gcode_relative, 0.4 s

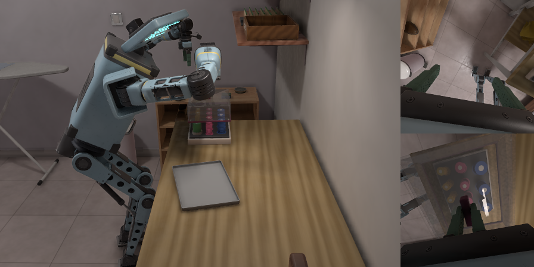R 445 -149 210, 0 0 -100, 97 -25 0, 15. L 437 345 244, 1 0 -100, 0 -100 0, 110. Base. Camera 37 -1865 828, 19 89 -42, 98 -22 -3

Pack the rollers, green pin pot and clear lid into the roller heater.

T1 G91 G1 X-0.9 Y0.8 Z-7.9 A0.0 B0.0 C0.0 S0.4
